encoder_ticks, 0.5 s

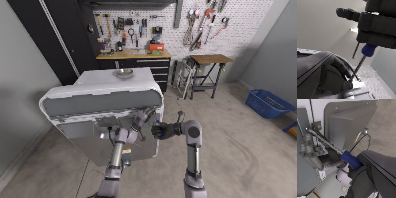R joints 32 -6 104 63 -100 127, 565 -1 921, 6 96 27, 16 26 -95, 15, tips 7 9 123, 21 39 66, 5 38 66, -11 35 62, -27 35 57. L joints 34 -8 68 121 -45 -110, 697 -32 903, 70 -71 -4, -3 3 -100, 5, tips 16 -39 125, 22 -62 125, 5 -56 126, -11 -37 59, -27 -36 54. Torso joints 262. Base. Head 0 40. Camera 243 1 1385, 76 0 -64, 0 -100 0
2410,1981,3231,2766,905,3489,15,7,9,123,21,39,66,5,38,66,-11,35,62,-27,35,57,2434,1960,2826,3426,1541,801,5,16,-39,125,22,-62,125,5,-56,126,-11,-37,59,-27,-36,54,262,0,0,2048,2049,2503

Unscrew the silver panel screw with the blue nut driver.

2373,2072,3004,3379,1149,3296,19,7,9,123,22,44,64,5,42,61,-11,39,56,-27,37,51,2441,1960,2815,3431,1539,795,3,16,-38,123,22,-62,125,5,-55,125,-11,-36,60,-27,-35,55,262,0,0,2048,2049,2503
